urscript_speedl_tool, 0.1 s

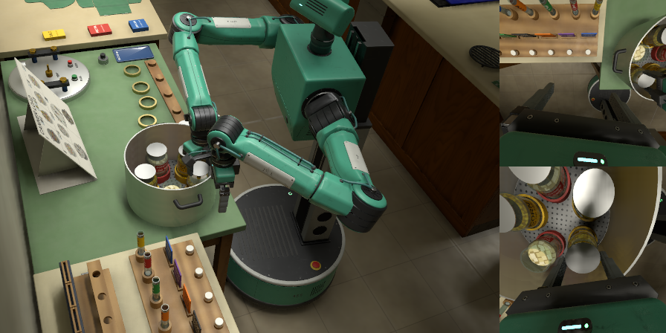R -17 1225 1181, 0 100 0, 74 0 68, 67. L 43 1047 924, 0 100 0, -21 0 98, 110. Base. Camera 1392, 9 71 70, 99 -12 0

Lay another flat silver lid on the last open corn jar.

speedl(in_tool([0.004, -0.001, 0.040, 0.00, 0.00, 0.00]), a=5) # right
rq_move(108) # right
speedl(in_tool([0.000, 0.000, 0.000, 0.00, 0.00, 0.00]), a=5) # left
rq_move(0) # left
set_base([0.000, 0.000, 0.00])
